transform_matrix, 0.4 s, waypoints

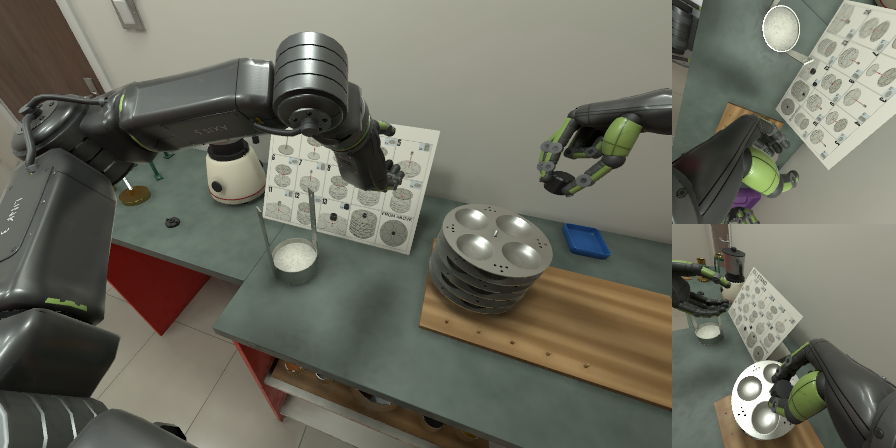R 531 -152 315, -22 28 -93, 78 63 0, 19, tips 15 19 124, 25 50 125, 8 57 125, -10 43 56, -22 42 50. L 514 95 323, 92 -34 -17, 16 -7 98, 35, tips 15 -22 124, 21 -72 126, 4 -72 125, -12 -72 121, -27 -75 109. Base. Camera 101 27 542, 68 25 -68, 34 -94 0
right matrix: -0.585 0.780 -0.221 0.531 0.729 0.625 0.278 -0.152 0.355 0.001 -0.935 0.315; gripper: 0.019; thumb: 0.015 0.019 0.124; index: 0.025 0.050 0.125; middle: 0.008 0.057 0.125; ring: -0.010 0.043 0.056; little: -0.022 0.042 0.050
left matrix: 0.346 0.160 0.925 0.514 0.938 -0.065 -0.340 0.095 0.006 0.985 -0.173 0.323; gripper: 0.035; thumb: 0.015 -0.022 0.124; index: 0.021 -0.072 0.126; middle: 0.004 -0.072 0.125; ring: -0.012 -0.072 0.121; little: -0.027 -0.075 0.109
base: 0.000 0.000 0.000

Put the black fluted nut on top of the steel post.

right matrix: -0.764 0.581 -0.282 0.571 0.544 0.814 0.203 -0.150 0.347 0.002 -0.938 0.237; gripper: 0.004; thumb: 0.018 0.041 0.119; index: 0.021 0.041 0.121; middle: 0.006 0.046 0.120; ring: -0.010 0.044 0.055; little: -0.021 0.041 0.051
left matrix: 0.346 0.161 0.924 0.514 0.938 -0.063 -0.340 0.096 0.004 0.985 -0.173 0.323; gripper: 0.036
